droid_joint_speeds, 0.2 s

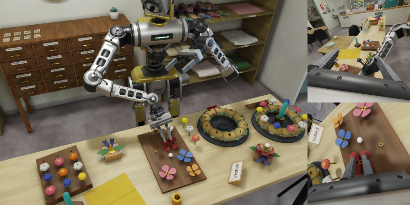R joints 67 36 -99 106 27 -55 -79, 489 -69 66, 58 23 -78, -5 -95 -32, 20. L joints 44 27 -31 138 -124 69 -7, 387 -12 391, 47 -83 -29, -86 -36 -37, 110. Torso joints 466. Base. Camera 1310 -348 975, -76 19 -62, 24 97 0

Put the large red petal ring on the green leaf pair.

[-0.02, -0.03, -0.01, -0.07, 0.03, 0.05, -0.02, 0.81, 0.00, 0.00, 0.00, 0.00, 0.00, 0.00, 0.00, 0.00, 0.000, 0.000, 0.000, 0.00]
